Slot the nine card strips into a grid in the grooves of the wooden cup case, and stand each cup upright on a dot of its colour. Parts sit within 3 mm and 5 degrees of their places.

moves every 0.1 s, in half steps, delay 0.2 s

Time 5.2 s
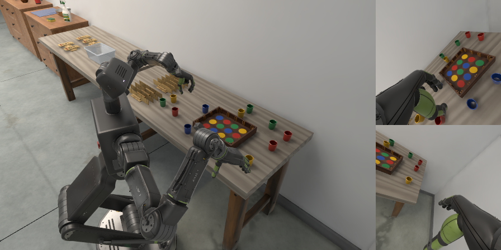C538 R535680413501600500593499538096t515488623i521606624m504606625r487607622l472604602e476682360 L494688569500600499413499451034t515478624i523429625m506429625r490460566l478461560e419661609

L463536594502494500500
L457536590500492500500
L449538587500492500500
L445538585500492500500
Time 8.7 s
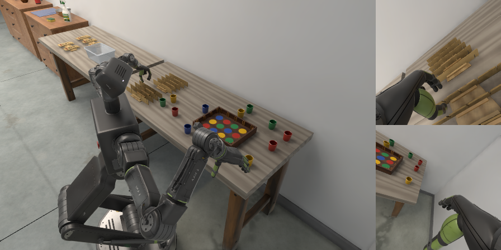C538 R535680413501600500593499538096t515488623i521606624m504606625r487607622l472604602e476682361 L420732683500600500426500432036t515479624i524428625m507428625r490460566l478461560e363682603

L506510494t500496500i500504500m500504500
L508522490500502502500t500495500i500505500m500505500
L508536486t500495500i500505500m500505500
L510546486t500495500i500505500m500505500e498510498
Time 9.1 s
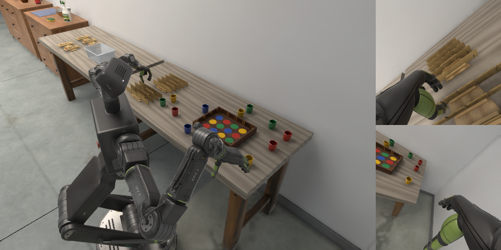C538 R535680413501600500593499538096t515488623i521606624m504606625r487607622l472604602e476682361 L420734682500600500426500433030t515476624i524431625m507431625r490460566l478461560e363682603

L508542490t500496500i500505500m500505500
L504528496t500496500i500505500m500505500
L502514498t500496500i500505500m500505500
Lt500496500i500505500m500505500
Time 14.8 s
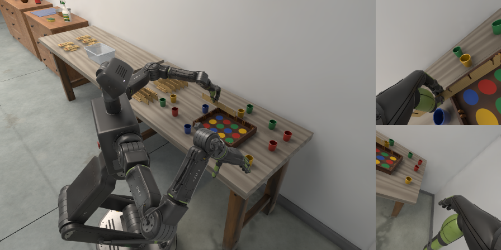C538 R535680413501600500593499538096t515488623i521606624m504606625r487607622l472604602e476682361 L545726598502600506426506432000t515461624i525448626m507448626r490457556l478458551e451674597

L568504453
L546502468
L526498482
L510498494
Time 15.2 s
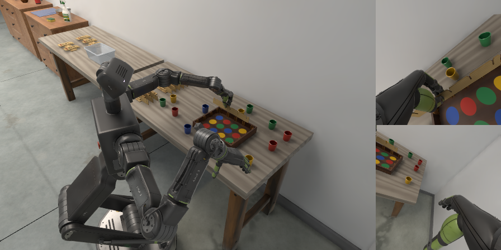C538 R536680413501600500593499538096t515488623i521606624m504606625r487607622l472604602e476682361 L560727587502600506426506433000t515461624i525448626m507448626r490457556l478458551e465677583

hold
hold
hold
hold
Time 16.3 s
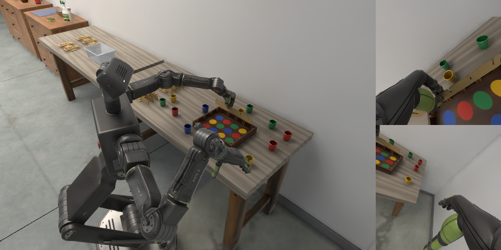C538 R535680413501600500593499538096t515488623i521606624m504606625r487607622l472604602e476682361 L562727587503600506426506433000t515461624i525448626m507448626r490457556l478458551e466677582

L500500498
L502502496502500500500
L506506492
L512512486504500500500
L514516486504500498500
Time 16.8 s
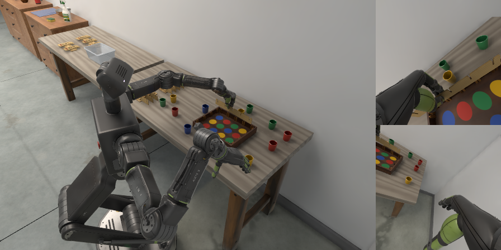C538 R535680413501600500593499538096t515488623i521606624m504606625r487607622l472604602e476682361 L562728586503600507426507433000t515461624i525448626m507448626r490457556l478458551e467678581

L508514490
L500510500
hold
hold
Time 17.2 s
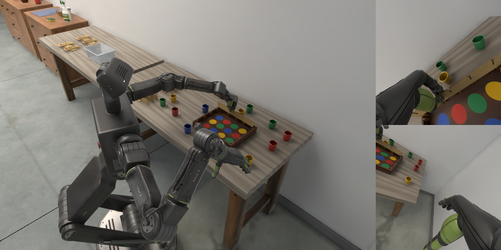C538 R536680413501600500593499538096t515488623i521606624m504606625r487607622l472604602e476682361 L565731583503600509426509433000t515461624i525448626m507448626r490457556l478458551e469680578

hold
hold
L498498500
L498500500500498500500
L498508500
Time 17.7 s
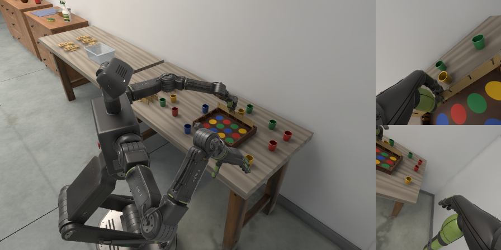C538 R535680413501600500593499538096t515488623i521606624m504606625r487607622l472604602e476682361 L565732583504600509426509433000t515461624i525448626m507448626r490457556l478458551e469680578

L498516500
L498512500
L500504498
L500506498498500500500
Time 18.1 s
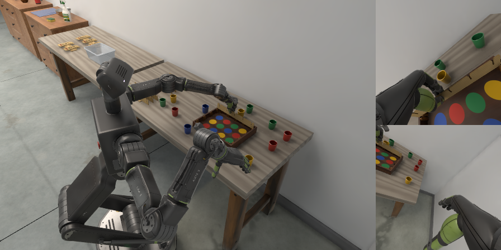C538 R535680413501600500593499538096t515488623i521606624m504606625r487607622l472604602e476682361 L565735583503600509427508432000t515461624i525448626m507448626r490457556l478458551e469681577

L498516500t503484494m498509495
L496524502496500496500e494506506
L494528504496500494500
L494518506
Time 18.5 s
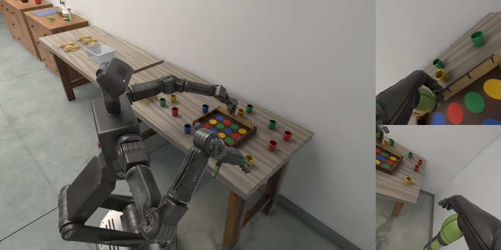C538 R535680413501600500593499538096t515488623i521606624m504606625r487607622l472604602e476682361 L565738583504600507427508432000t515461624i524448626m506448626r490457556l478458551e469682577

L496506504498500500500
L496498502
hold
Lt500502499i500501500m500501500l501500500
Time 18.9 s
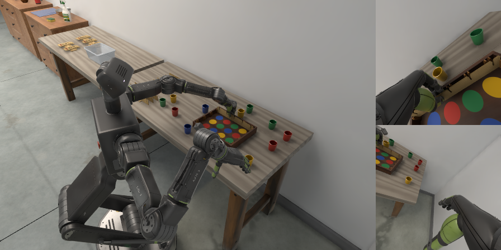C538 R535680413501600500593499538096t515488623i521606624m504606625r487607622l472604602e476682361 L565741583505600506427508432000t515461624i524448626m505448626r490457556l478458551e468684578

Lt501505499i500501500m500501500
Lt502504499i500501500m500501500
Lt502506499
Lt499509501i500500499m500500499
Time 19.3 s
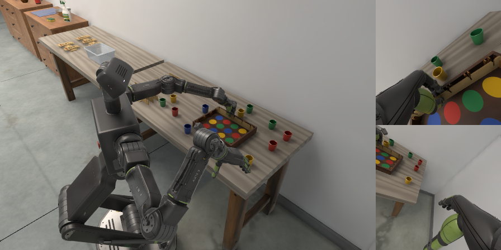C538 R535680413501600500593499538096t515488623i521606624m504606625r487607622l472604602e476682361 L565741583505600506427508432002t516465623i525448626m505448626r490457556l478458551e468684578

Lt498507501
hold
Lt499500500
hold
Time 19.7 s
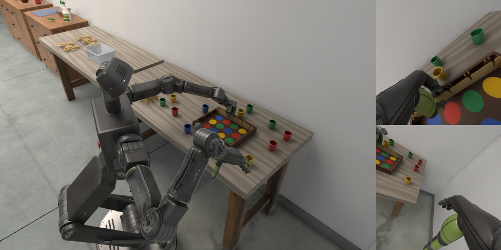C538 R535680413501600500593499538096t515488623i521606624m504606625r487607622l472604602e476682361 L565741583505600506427508432010t515473624i525448625m505448625r490457556l478458551e468684578

hold
L498486500t500505500i499482500m501482500r500503510l501502509
L496470502t500507501i499479501m501480500
L490446506i499483500l501502507
L478434512r500500502l500500502
L450448531t500501500r500500501
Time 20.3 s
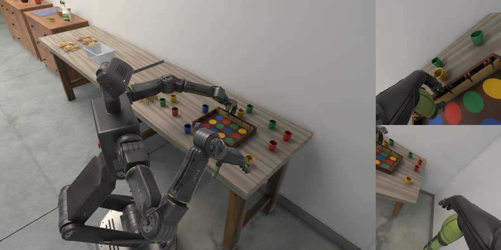C538 R535680413501600500593499538096t515488623i521606624m504606625r487607622l472604602e476682361 L565737583505600506427508432031t515477624i524431626m506432625r490460565l479460559e468681580

L420474547e435478575
L407488557e421484579
L403494557498502502500e413492573
L405494557e413494563
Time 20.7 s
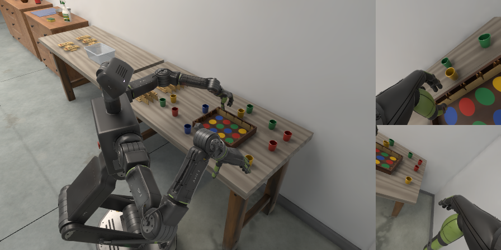C538 R535680413501600500593499538096t515488623i521606624m504606625r487607622l472604602e476682361 L553728591506600506427508432036t515479624i524428625m506428625r490460566l479461560e454676594

L405496557498500502500e409496555
L405494555
L405494555498500502500
L407494557
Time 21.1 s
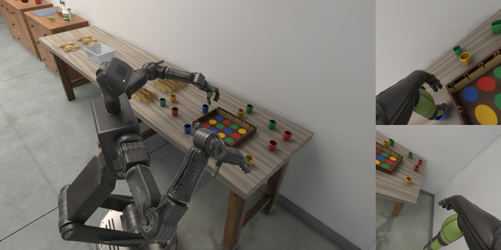C538 R535680413501600500593499538096t515488623i521606624m504606625r487607622l472604602e476682361 L532726603505600505427507432036t515479624i524428625m506428625r490460566l479460560e434675607

L407494557498500502500
L405496555
L405496555498500502500
L407496555
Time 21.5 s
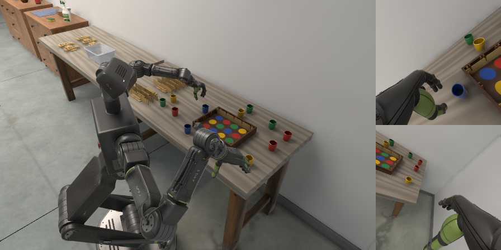C538 R535680413501600500593499538096t515488623i521606624m504606625r487607622l472604602e476682361 L512725616504600504427506432036t515479624i524428625m506428625r490460566l479460560e413676613

L407496553
L407498553498502502500
L407498555
L407498555
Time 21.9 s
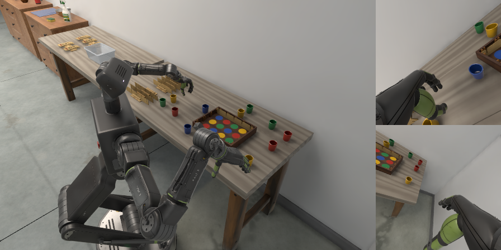C538 R535680413501600500593499538096t515488623i521606624m504606625r487607622l472604602e476682361 L491725628503600504427505432036t515479624i524428625m506428625r490460566l479460560e392678613

L407500555498500502500
L409502555
L409502555
Re498500500 L409504553498500502500e438514473
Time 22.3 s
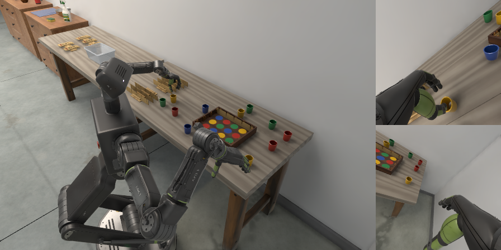C538 R535680413501600500593499538096t515488623i521606624m504606625r487607622l472604602e476682361 L471725640502600502426503433036t515479624i524428625m506428625r490460566l479460560e374680608

L407504553e448516471
L409504555e452512472
L409504555e460510474
L409506553498500502500
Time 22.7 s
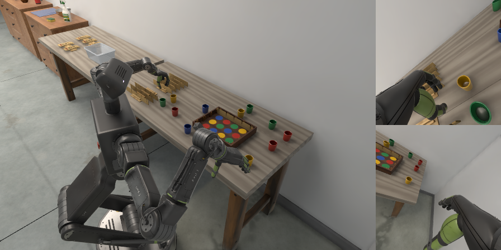C538 R535680413501600500593499538096t515488623i521606624m504606625r487607622l472604602e476682360 L450726652502600501426502433036t515479624i524428625m506428625r490460566l479460560e361683602

L409504555
L409506555
L413508553500502502500
L424520545
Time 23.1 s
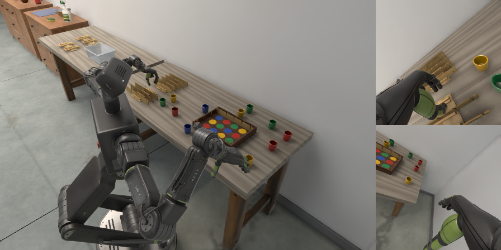C538 R535680413501600500593499538096t515488623i521606624m504606625r487607622l472604602e476682360 L430727665501600500426501433036t515479624i524428625m506428625r490460566l479460560e355684598

L442530535
L468532520
L490526508
L500514500e502508502
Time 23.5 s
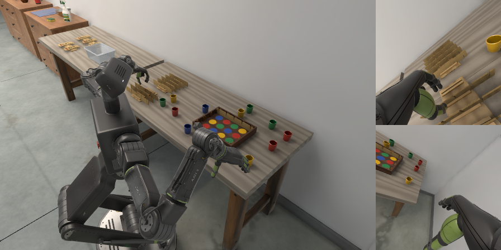C538 R535680413501600500593499538096t515488623i521606624m504606625r487607622l472604602e476682360 L414732674501600500426500433036t515479624i524428625m506428625r490460566l479460560e353685597

hold
hold
L502498500
hold
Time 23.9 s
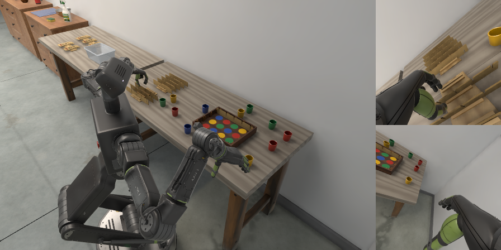C538 R535680413501600500593499538096t515488623i521606624m504606625r487607622l472604602e476682360 L414735674500600500426500433036t515479624i524428625m506428625r490460566l479460560e353686597

hold
L504498498
L506498498
hold
L504500500
hold
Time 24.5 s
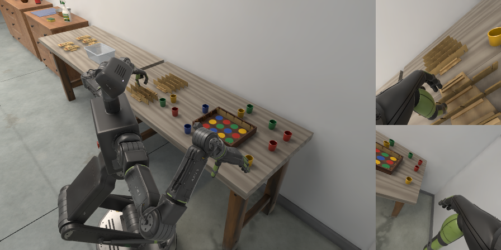C538 R535680413501600500593499538096t515488623i521606624m504606625r487607622l472604602e476682360 L414735674500600500426500433036t515479624i524428625m506428625r490460566l479460560e353686597

hold
L502504498t500494500i500505500m500505500
L500514496500498500500
L500526494i500505500m500505500
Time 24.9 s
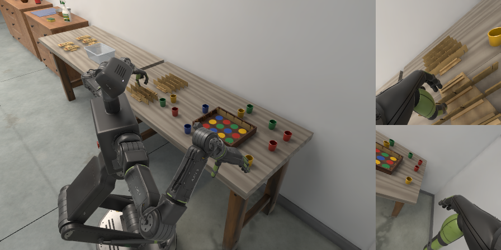C538 R535680413501600500593499538096t515488623i521606624m504606625r487607622l472604602e476682360 L414736674500600500426500433036t515479624i524428625m506428625r490460566l479460560e354686597

L502532496t500495500i500505500m500505500
L502528498t500496500i500505500m500505500
L502520498t500496500i500505500m500505500
L502510498500500502500t500496500i500505500m500505500
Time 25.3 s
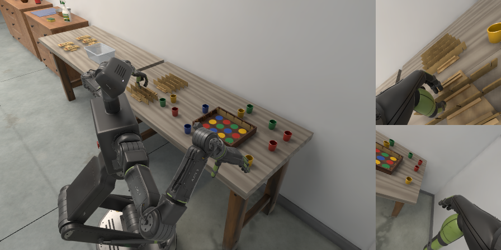C538 R535680413501600500593499538096t515488623i521606624m504606625r487607622l472604602e476682360 L414741673500600500426500433022t515472624i524435625m506435625r490460566l479460560e353686597

Lt500495500i500505500m500505500
Lt500495500i500505500m500505500
Lt500495500i500506500m500505500
Lt500495500i500506500m500505500
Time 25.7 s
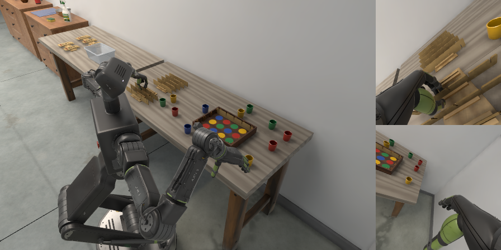C538 R535680413501600500593499538096t515488623i521606624m504606625r487607622l472604602e476682360 L414744673499600500426500433010t515466625i524441626m506441625r490460566l479460560e353686597

Lt500495500i500506500m500505500
L500498500t500495500i499501500m500501500
Lt500498499i499503499m500502499
Lt501492497i498506498m500504498r500500499l500500499
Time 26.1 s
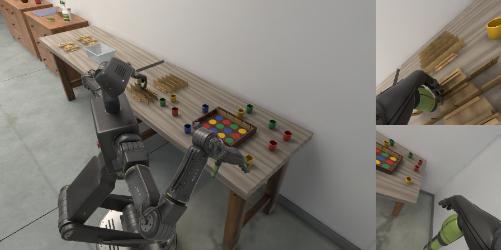C538 R535680413501600500593499538096t515488623i521606624m504606625r487607622l472604602e476682360 L415743673500600500426500433001t515462625i525446626m506446626r490460566l479460560e353686597

Lt501487495i498510497m499508496r500500497l500500497
Lt502483493i497511495m499509495
Lr500500497
Li498510496r500500497l501499498
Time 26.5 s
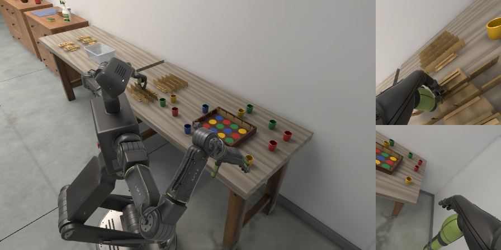C538 R535680413501600500593499538096t515488623i521606624m504606625r487607622l472604602e476682360 L414743673500600500426500433000t515460624i524447626m506447625r490460564l478460557e353686597

L500490500l501499498
L500482500r500500497l501499498
L500470498t501485494r500500497l500500498
L502460498
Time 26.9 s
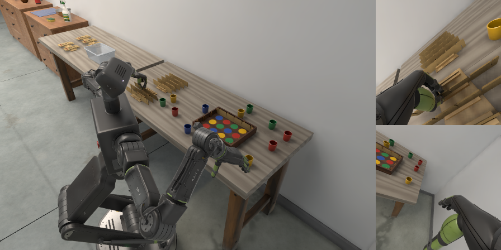C538 R535680413501600500593499538096t515488623i521606624m504606625r487607622l472604602e476682360 L414742673500600500426500433000t515460624i525447626m506447625r490460561l479459555e353686597

L502448498r500499497l500500498
L502444500
L502454500i497509496l500499498
L502470500
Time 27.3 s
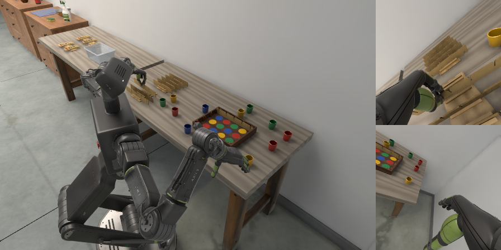C538 R535680413501600500593499538096t515488623i521606624m504606625r487607622l472604602e476682360 L414732673500600500426500433000t515460624i525448626m506447625r490459558l478459553e353685596

L502486500t502484494r500499499
hold
L502498500
Lr499498499
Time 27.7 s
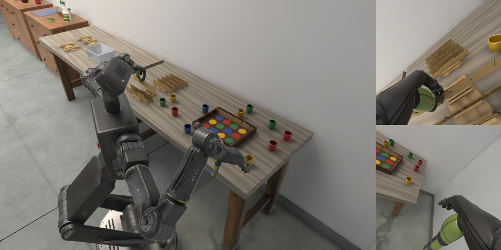C538 R535680413501600500593499538096t515488623i521606624m504606625r487607622l472604602e476682360 L414728673500600500426500433000t515460624i524448626m506447625r490458556l478459551e353685597

L504498498
L512498492
L522496486e502506502
L540494472
L560492459
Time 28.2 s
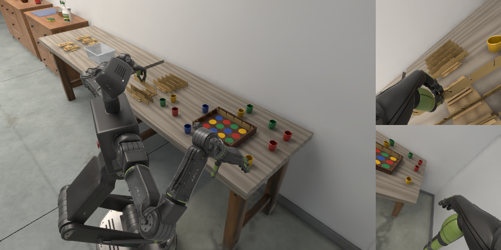C538 R535680413501600500593499538096t515488623i521606624m504606625r487607622l472604602e476682360 L416728672500600500426500433000t515460624i524448626m506447625r489457556l478458551e353685597

L575490447
L583490441
L585490439500498500500
L587490439
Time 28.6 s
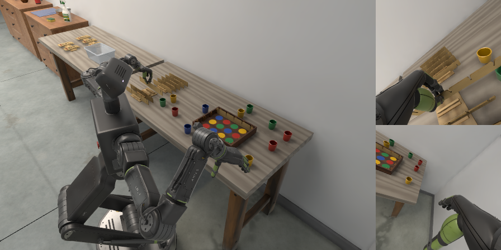C538 R535680413501600500593499538096t515488623i521606624m504606625r487607622l472604602e476682360 L431726661500600500426500433000t515460624i524448626m506447625r489457556l478458551e355684598

L587490439
L587492439500500498500
L585492441
L585492441502500500500
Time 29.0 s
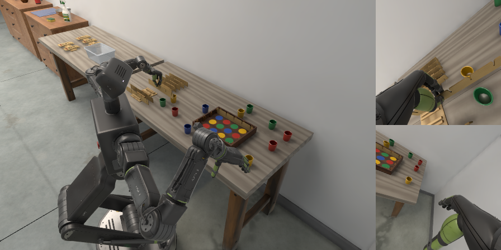C538 R535680413501600500593499538096t515488623i521606624m504606625r487607622l472604602e476682360 L450724647500600501427500432000t515460624i524448626m506447625r489457556l478458551e361681602

L587494439
L587494439
L585496441500498500500
L585496441e578490521
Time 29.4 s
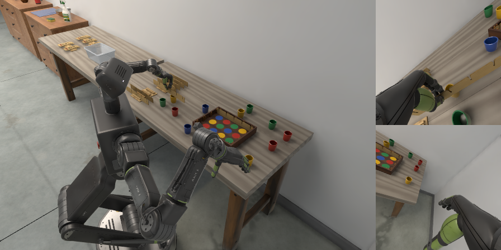C538 R535680413501600500593499538096t515488623i521606624m504606625r487607622l472604602e476682360 L469723634500600501427501432000t515460624i524448626m506447625r489457556l478458551e375680609

Re502500500 L585498439502500498500e584484519
L585498439502500498500
L585500439
L585502441
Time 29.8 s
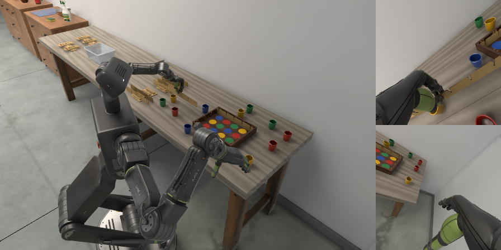C538 R535680413501600500593499538096t515488623i521606624m504606625r487607622l472604602e476682361 L488723620501600503427502432000t515460624i524448626m506447625r489457556l478458551e393677613

L585502441502500500500
L583502441e602488489
L583502439e600488483
L583500439500498498500e596490477
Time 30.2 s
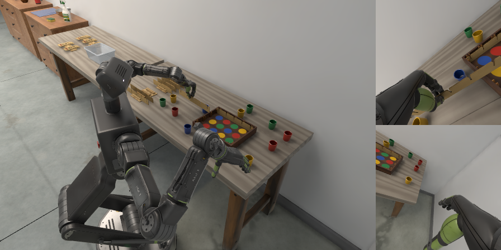C538 R535680413501600500593499538096t515488623i521606624m504606625r487607622l472604602e476682361 L507724607500600503427502431000t515460624i524448626m506447625r489457556l478458551e415675613

L583502439
L583504441502500500500
L583502441
L581504439502500498500
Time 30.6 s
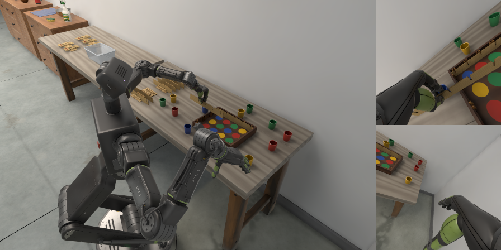C538 R535680413501600500593499538096t515488623i521606624m504606625r487607622l472604602e476682361 L526725593501600504428503431000t515460624i524448626m506447625r489457556l478458551e436674606

L581504439
L581502441e581502437
L573504447e573498435
L560506457
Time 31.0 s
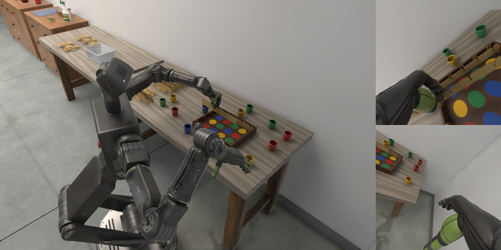C538 R535680413501600500593499538096t515488623i521606624m504606625r487607622l472604602e476682360 L545726580501600504428504431000t515460624i524448626m506447625r489457556l478458551e455675593

L536512474
L514516490
L502512500
L498502502
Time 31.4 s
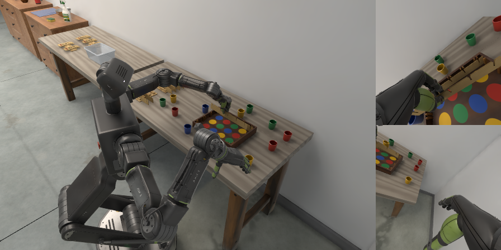C538 R536680413501600500593499538096t515488623i521606624m504606625r487607622l472604602e476682361 L554729573501600504428504431000t515460624i524448626m506447625r489457556l478458551e464677585

hold
hold
hold
hold
L494498502
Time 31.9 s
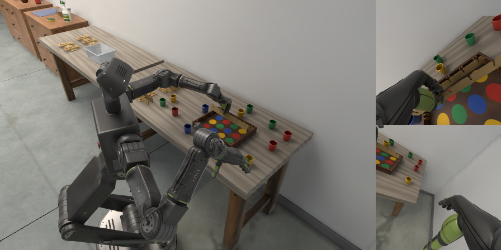C538 R535680413501600500593499538096t515488623i521606624m504606625r487607622l472604602e476682361 L554729573501600504428504431000t515460624i524448626m506447625r489457556l478458551e464677585

L492498502
L494496502500498500500
hold
hold
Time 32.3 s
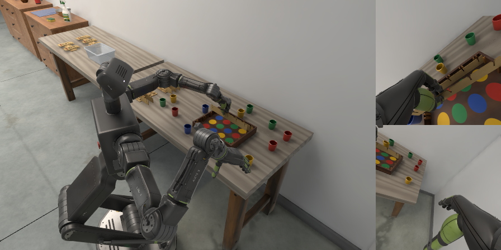C538 R535680413501600500593499538096t515488623i521606624m504606625r487607622l472604602e476682361 L553729573501600505428504431000t515460624i524448626m506447625r489457556l478458551e463677585

Lt501484494m500507497
L498502500
L498508498502500500500
L498510498
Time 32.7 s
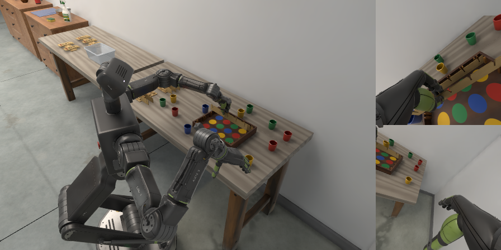C538 R535680413501600500593499538096t515488623i521606624m504606625r487607622l472604602e476682361 L553730573501600504428504430000t515460624i524448626m506446626r489457556l478458551e463677585

L498508498
L498504498
hold
hold
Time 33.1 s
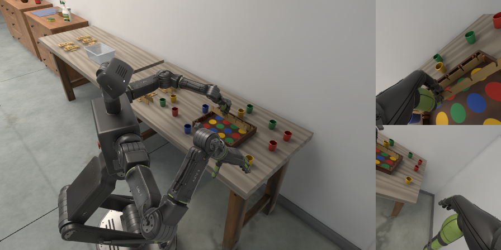C538 R535680413501600500593499538096t515488623i521606624m504606625r487607622l472604602e476682361 L553732572501600505428505430000t515460624i524448626m506446626r489457556l478458551e464678584

L498496500502498500500
L498496500504494502500
L498498498506494502500
L498498498506494500500
hold
